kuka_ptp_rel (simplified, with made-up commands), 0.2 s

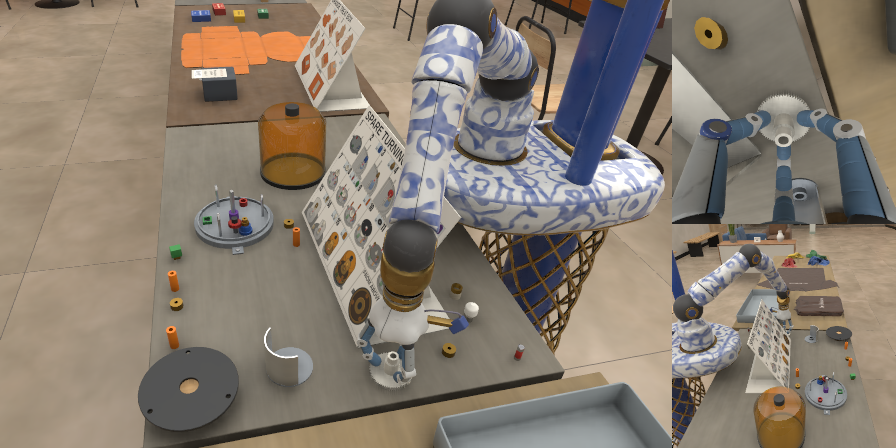R joints -41 56 13 89 -17 37 27, 395 392 30, -1 0 -100, 82 57 -1, 36, tips 0 -26 147, 22 13 147, -23 13 147. Torso joints 582. Base. Camera 635 894 722, -20 -77 -60, -97 23 4

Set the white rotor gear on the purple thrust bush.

GRIP(26.1)
SET_thumb({thumb_x 0.0, thumb_y 4.3, thumb_z 0.1})
SET_index({index_x -5.0, index_y -3.1, index_z 0.0})
SET_middle({middle_x 5.1, middle_y -3.0, middle_z 0.0})
